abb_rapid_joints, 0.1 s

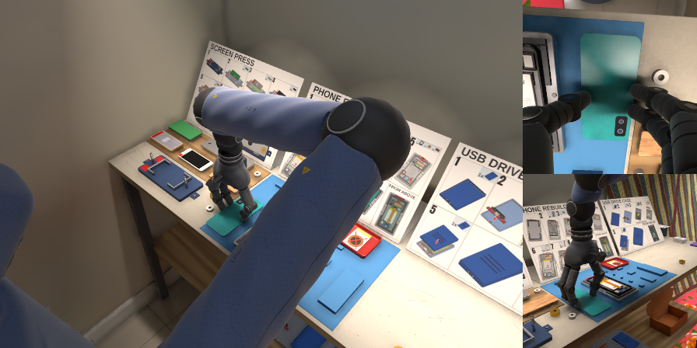R joints 122 4 -110 104 -65 27 98, 641 170 29, 0 1 -100, -5 100 1, 50, tips 0 -37 177, 15 36 179, -15 36 179. Torso joints 450. Camera 146 -472 860, 51 55 -66, 72 -69 -1
MoveAbsJ [122.4,4.0,-110.0,104.5,-64.6,26.7,97.8], vmax, fine, tool0;
g_MoveTo 50.3;
Set_thumb [0.0,-37.1,177.0];
Set_index [15.2,35.8,178.7];
Set_middle [-15.2,35.7,178.7];
Set_torso [450.5];

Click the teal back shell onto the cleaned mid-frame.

MoveAbsJ [122.3,3.8,-110.2,104.4,-64.6,26.6,97.8], vmax, fine, tool0;
g_MoveTo 35.3;
Set_thumb [0.0,-25.7,174.0];
Set_index [15.2,26.2,176.6];
Set_middle [-15.2,26.2,176.6];
